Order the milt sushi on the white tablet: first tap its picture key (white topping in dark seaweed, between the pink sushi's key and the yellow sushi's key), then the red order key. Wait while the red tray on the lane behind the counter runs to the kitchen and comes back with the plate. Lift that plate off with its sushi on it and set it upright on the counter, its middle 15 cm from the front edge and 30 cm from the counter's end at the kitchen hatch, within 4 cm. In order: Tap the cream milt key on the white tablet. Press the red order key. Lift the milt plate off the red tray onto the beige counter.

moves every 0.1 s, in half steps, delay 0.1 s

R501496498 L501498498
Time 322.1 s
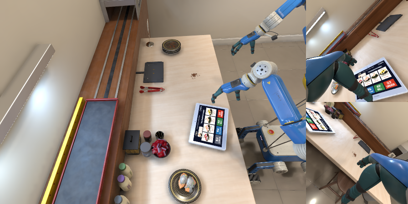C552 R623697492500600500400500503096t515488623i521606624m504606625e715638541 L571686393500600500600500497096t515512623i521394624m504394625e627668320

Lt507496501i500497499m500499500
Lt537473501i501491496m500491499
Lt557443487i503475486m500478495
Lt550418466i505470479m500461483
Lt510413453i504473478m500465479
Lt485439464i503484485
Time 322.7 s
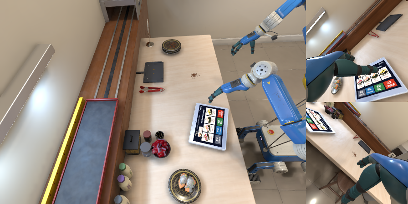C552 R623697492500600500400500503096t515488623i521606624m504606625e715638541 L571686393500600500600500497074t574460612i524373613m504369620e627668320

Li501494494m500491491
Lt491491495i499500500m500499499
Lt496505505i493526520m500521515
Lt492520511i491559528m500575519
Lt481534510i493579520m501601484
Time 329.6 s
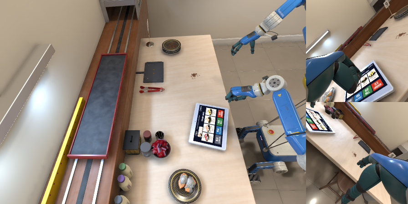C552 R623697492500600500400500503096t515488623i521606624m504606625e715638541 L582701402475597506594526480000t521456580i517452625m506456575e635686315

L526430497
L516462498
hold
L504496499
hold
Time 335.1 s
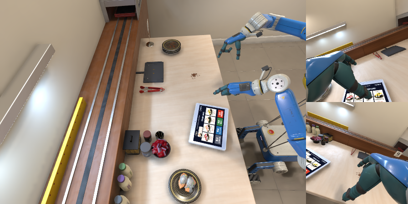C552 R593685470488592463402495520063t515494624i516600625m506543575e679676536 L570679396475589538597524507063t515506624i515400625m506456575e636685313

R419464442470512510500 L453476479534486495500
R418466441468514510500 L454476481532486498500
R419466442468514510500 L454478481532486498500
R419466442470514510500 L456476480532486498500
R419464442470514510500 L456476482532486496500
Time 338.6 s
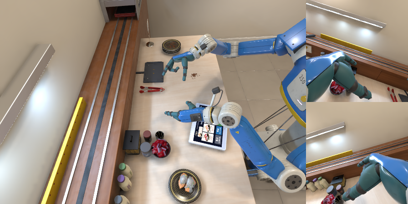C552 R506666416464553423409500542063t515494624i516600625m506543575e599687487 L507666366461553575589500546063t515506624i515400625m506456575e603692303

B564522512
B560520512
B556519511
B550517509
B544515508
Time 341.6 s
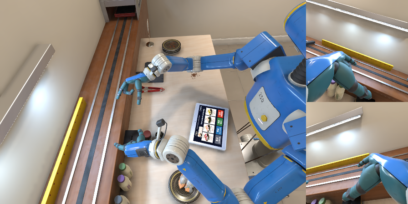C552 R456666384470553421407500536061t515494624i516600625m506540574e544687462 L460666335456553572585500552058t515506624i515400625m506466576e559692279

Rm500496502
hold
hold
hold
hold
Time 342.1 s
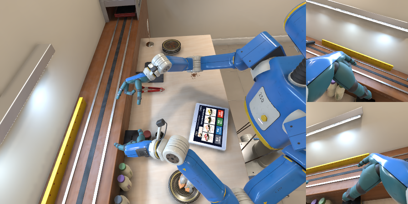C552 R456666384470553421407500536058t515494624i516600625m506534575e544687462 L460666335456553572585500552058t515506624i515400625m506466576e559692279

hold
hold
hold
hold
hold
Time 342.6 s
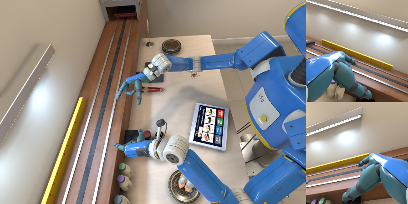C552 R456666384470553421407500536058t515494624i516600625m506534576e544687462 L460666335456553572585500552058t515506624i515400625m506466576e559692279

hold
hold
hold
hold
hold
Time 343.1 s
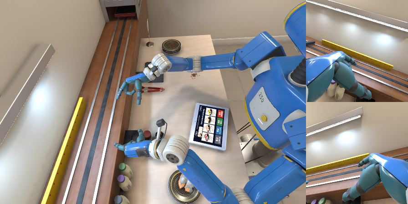C552 R456666384470553421407500536058t515494624i516600625m506534576e544687462 L460666335456553572585500552058t515506624i515400625m506466576e559692279

hold
hold
hold
hold
hold
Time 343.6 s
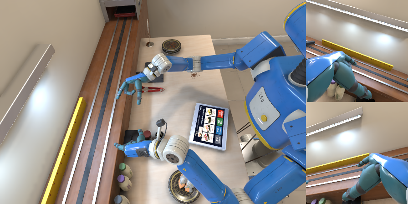C552 R456666384470553421407500536058t515494624i516600625m506534576e544687462 L460666335456553572585500552058t515506624i515400625m506466576e559692279

hold
hold
hold
hold
hold
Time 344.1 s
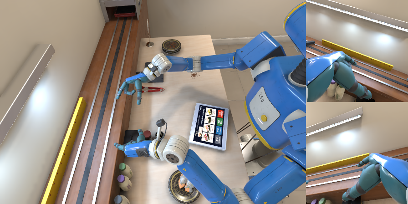C552 R456666384470553421407500536058t515494624i516600625m506534576e544687462 L460666335456553572585500552058t515506624i515400625m506466576e559692279

hold
hold
hold
hold
hold
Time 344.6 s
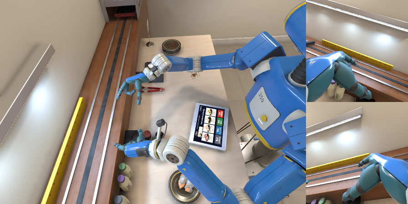C552 R456666384470553421407500536058t515494624i516600625m506534576e544687462 L460666335456553572585500552058t515506624i515400625m506466576e559692279

hold
hold
hold
hold
hold
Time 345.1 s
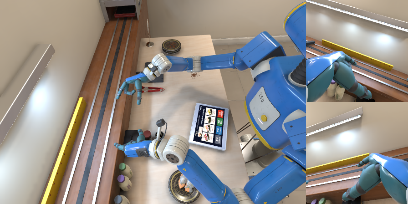C552 R456666384470553421407500536058t515494624i516600625m506534576e544687462 L460666335456553572585500552058t515506624i515400625m506466576e559692279

hold
hold
hold
hold
hold
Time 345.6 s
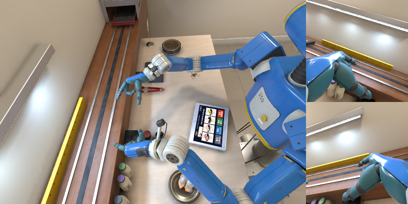C552 R456666384470553421407500536058t515494624i516600625m506534576e544687462 L460666335456553572585500552058t515506624i515400625m506466576e559692279

hold
hold
hold
hold
hold
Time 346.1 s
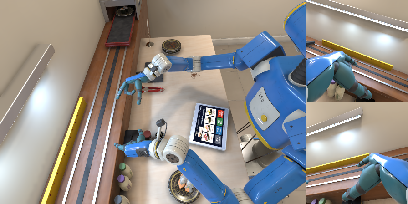C552 R456666384470553421407500536058t515494624i516600625m506534576e544687462 L460666335456553572585500552058t515506624i515400625m506466576e559692279

hold
hold
hold
hold
hold
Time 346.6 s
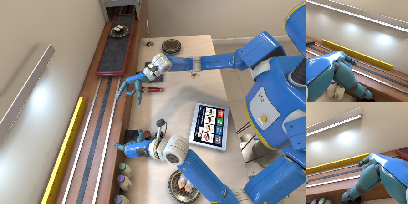C552 R456666384470553421407500536058t515494624i516600625m506534576e544687462 L460666335456553572585500552058t515506624i515400625m506466576e559692279

hold
hold
hold
hold
hold
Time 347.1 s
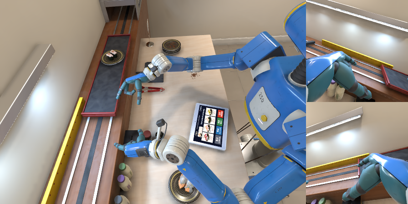C552 R456666384470553421407500536058t515494624i516600625m506534576e544687462 L460666335456553572585500552058t515506624i515400625m506466576e559692279

hold
hold
hold
hold
hold
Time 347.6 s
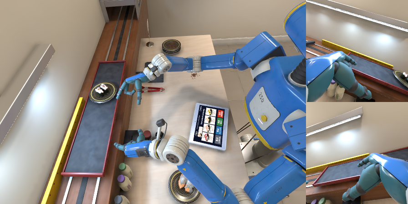C552 R456666384470553421407500536058t515494624i516600625m506534576e544687462 L460666335456553572585500552058t515506624i515400625m506466576e559692279

hold
hold
hold
hold
hold
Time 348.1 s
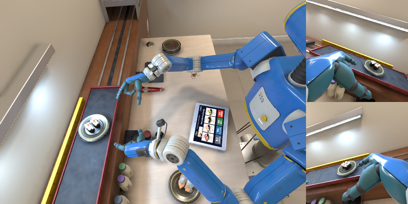C552 R456666384470553421407500536058t515494624i516600625m506534576e544687462 L460666335456553572585500552058t515506624i515400625m506466576e559692279

hold
hold
hold
hold
hold
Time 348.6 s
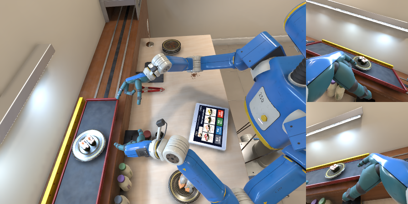C552 R456666384470553421407500536058t515494624i516600625m506534576e544687462 L460666335456553572585500552058t515506624i515400625m506466576e559692279

hold
hold
hold
hold
hold
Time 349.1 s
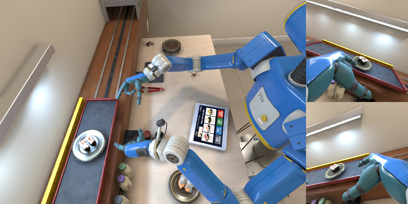C552 R456666384470553421407500536058t515494624i516600625m506534576e544687462 L460666335456553572585500552058t515506624i515400625m506466576e559692279

hold
hold
hold
R485502489 L485500491
R467506476 L464506480
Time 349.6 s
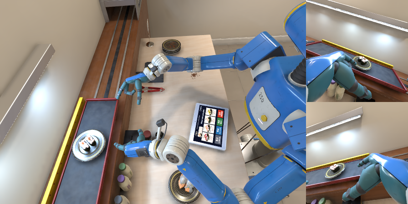C552 R456666384470553421407500536058t515494624i516600625m506534576e544687462 L460666335456553572585500552058t515506624i515400625m506466576e559692279

R441512455500502500500 L437512465500502500500
R424518445500504500500 L419516457500504500500
R414520440 L411518451
R414522440500504500500 L409518451501502502500
R417522443 L412520457501502502500
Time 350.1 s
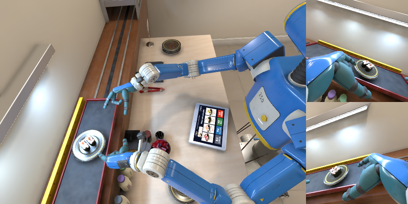C552 R439670372469553421407500537058t515494624i516600625m506534575e537684449 L442670326458553573587500550058t515506624i515400625m506466576e555687281

R422526448 L417524466
R432528460 L428526477500500500500
R445528471 L442528490500500500500
R460524481501504502500 L458524498
R474518488 L472518505
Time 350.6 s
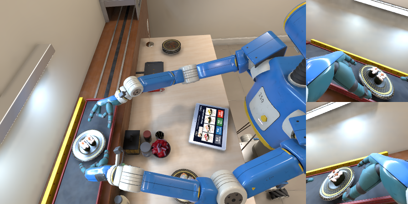C552 R423677362468553422407501538058t515494624i516600625m506534575e531676430 L425676319459553574587499548058t515506624i515400625m506466576e546676290

R488510495 L487508505
hold
hold
R502496501498500501500
hold
hold
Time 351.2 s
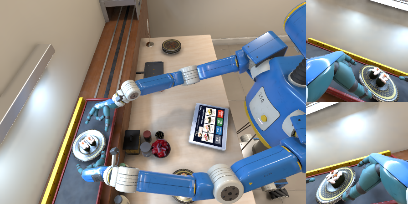C552 R419679360467553422408500539058t515494624i516600625m506534575e531674425 L421679320459553574587500549058t515506624i515400625m506466576e544673294

R504496501
hold
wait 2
R502506501 L503506503
R500516500 L502516506
R501526496 L503526510
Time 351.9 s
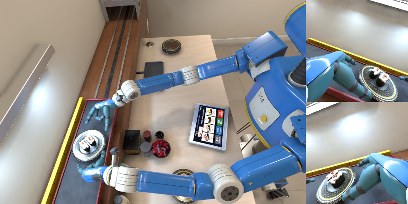C552 R419680360467553422408500539058t515494624i516600625m506534575e531674425 L421680320459553574587500549058t515506624i515400625m506466576e544673294

R502528491 L503528512
R503524489 L502524514
R503516487 L500516515
R502506485 L500506516
R500500484 L499502519
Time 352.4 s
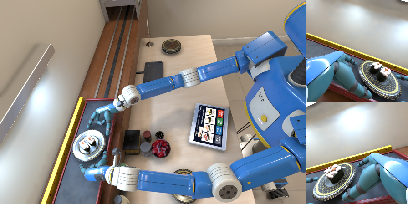C552 R418686358467553422408500539058t515494624i516600625m506534575e532676423 L420686322459553574587500549058t516506624i515400625m506466576e544676296

R500498484 L499502519
R500498484 L499500519
R501498487 L500500516498500501500
R501496487 L502500514
R503496489500502500500 L502500514t498500500
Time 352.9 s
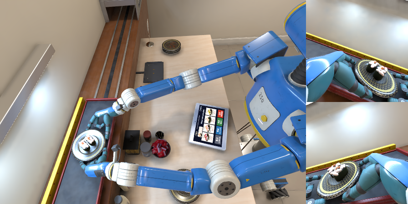C552 R418687354467553422408500539059t515494624i515601625m506534575e531674419 L419686326459553574587500549059t517507624i515400625m506466576e543675299

R504494491500504500500 L503496510501502502500
R504494493500508500500i500498501 Lt498502500
R504492493500508500500 L505492505t499502500
R505490495500506500500 L505486505i501502501
R505482497 L507480504i500503501
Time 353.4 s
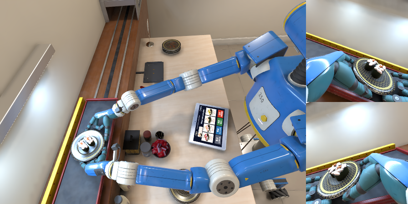C552 R417687353464553423410500543060t515494624i514603624m506534575e532673417 L419687327459553574587500548059t517506625i514398625m506466576e543675299

R506474498 L506472507t499500500i501503501
R506466498 L506466507
R508464498 L506460507
R510462497e498482507 L509460504
R512464499 L512464505
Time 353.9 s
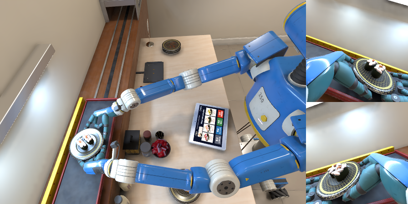C552 R417683352462553424411501545060t515493624i514603624m506534575e531672417 L419683327459553574587500548060t516507625i514398624m506466576e543673299

R514468498 L514468505
R514478498 L514476505
R512484497 L512482505
R508490498
hold
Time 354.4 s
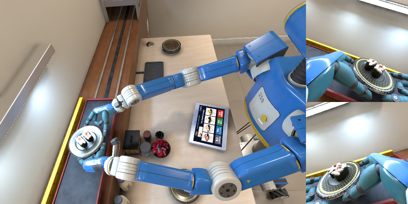C552 R419676352462553424411500545060t515493624i514603624m506534575e530670419 L421676327459553574587500549060t516506625i514398624m506466576e544673297

hold
hold
B498498495
B493496486
B488492476
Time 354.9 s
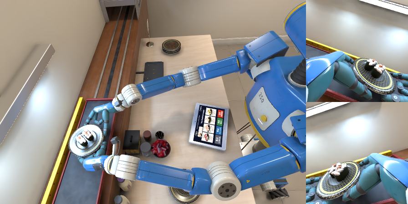C552 R420676355461554425411500546060t515493624i514603624m506534575e531670420 L421677329460553575588500548060t516506625i514397624m506466576e543673297

B484489467
B480486457
L505490513498502501500 B475484449
B471482441
B468480434
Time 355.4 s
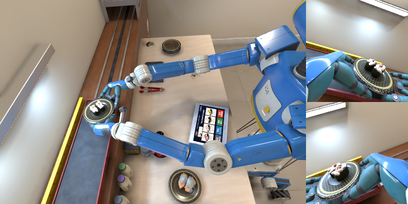C552 R429677395451553431419501559060t515493624i514603624m506534575e547671441 L427677370472553580594500534060t516506625i514397624m506466576e543673317

L509490504501502502500 B465478427
B463477424
B461477421
L507492502 B460476419
B459476417
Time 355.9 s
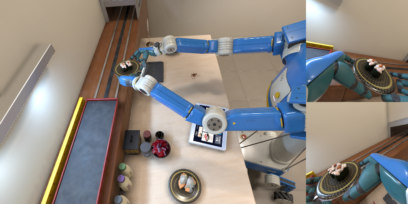C552 R458676457435553446436501577060t515493624i514603624m506534575e586671474 L449676433492553584600500509060t516506625i514397624m506466576e549673356

B460476418
B461476421
B463477424
B465479429
B468481434
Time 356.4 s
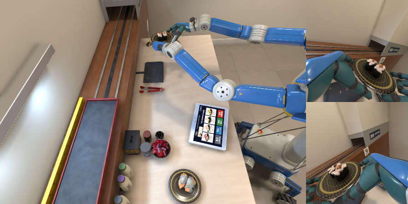C552 R517676524421553469464501593060t515493624i514603624m506534575e639671497 L501676504520553582597500477060t516506625i514397624m506466576e569673396

B471482440
B475484448
B479486456
B484489466
B489492476
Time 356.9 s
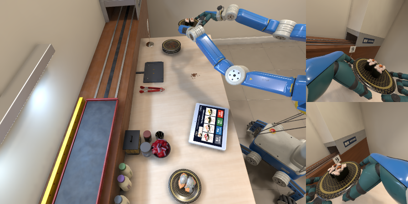C552 R562676553416553485483501599060t515493624i514603624m506534575e679670503 L543676537535553577591500458060t516506625i514397624m506466576e589673419

B494496486
hold
hold
hold
hold
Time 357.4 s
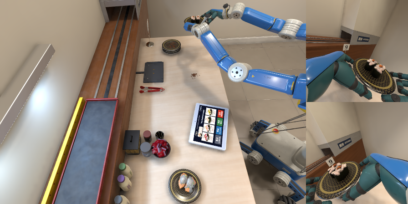C552 R570676557416553488487501599060t515493624i514603624m506534575e688670504 L550676542538553576589500455060t516506625i514397624m506466576e594673424

hold
hold
hold
hold
R505504495500500500500 L505504495500500500500
R506514490 L506514490
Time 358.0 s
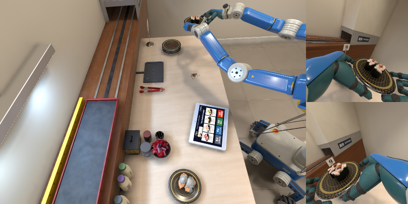C552 R569676557416553488486500599060t515493624i514603624m506534575e688670504 L550676541538553576589500455060t516506625i514397624m506466576e594673423

R507528486 L507526488
R506536482 L509536485
R509550479 L511548480
R510558475 L512558476
R509566473 L512564474
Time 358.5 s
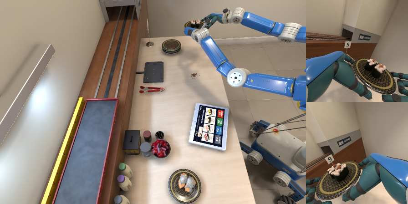C552 R571684555416553489487501599059t515493624i514602625m506534575e690677504 L551684539538553576589500455060t516506625i514398625m506466576e593680420

R509568473 L512568474
R511570470 L513570472
R511572470 L513570472
R511572470e515542486 L514570474
R509572473 L512570474
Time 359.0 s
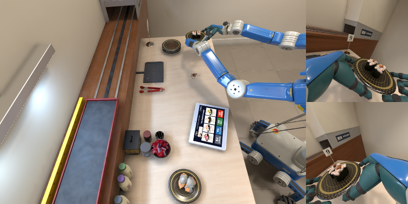C552 R573701548416553489487501599059t515493624i514602625m506534575e694690501 L553701532538553576590500455059t516506625i514398625m506466576e595693412

R510568477 L512570476
R509566477 L511566480
R508560482 L510560483
R506556484 L509556485
R505550488 L508550490
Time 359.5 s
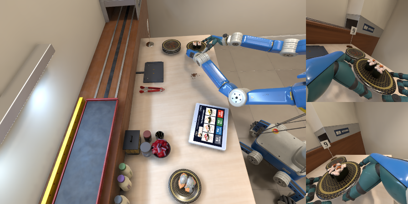C552 R575719543416553488487501599059t515493624i514602625m506534575e697699496 L555719527538553576589500455059t516506625i514398625m506466576e598702406

R506546490 L506546492
R504540493 L507540494
R503534495 L505534495
R501528496 L503526497
R501522496 L504522499
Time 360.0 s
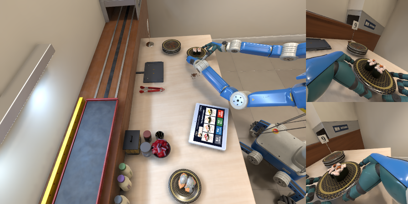C552 R576730541416553488487501599059t515493624i514602625m506534575e698703492 L556730525538553576589500455059t516506625i514398625m506466576e601706405

R501516498 L504516499
R502510499 L504510499
L504502499
R501498498
hold
